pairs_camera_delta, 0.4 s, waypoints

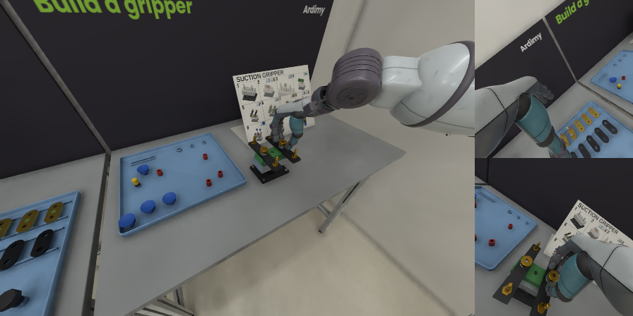R 156 -59 533, -1 72 69, -46 -62 64, 30, tips 21 32 153, 34 83 154, 9 82 154. L -618 -12 140, 0 74 67, 26 65 -72, 119, tips 21 14 152, 30 -130 154, 6 -130 154. Base. Head -15 42. Camera 441, 0 -75 -67

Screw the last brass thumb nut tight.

R: position x=+2 y=-1 z=+2 rotation rx=+0.1 ry=-24.6 rz=-21.0 grip=+1 thumb thumb_x=+0 thumb_y=+0 thumb_z=+0 index index_x=+0 index_y=-1 index_z=+0 middle middle_x=+0 middle_y=+1 middle_z=+0 | L: position x=+0 y=+0 z=+0 rotation rx=-0.2 ry=+0.0 rz=+0.0 | base forward=+0 left=+0 turn_left=+0.0 | head pan=+0.1 tilt=+0.0
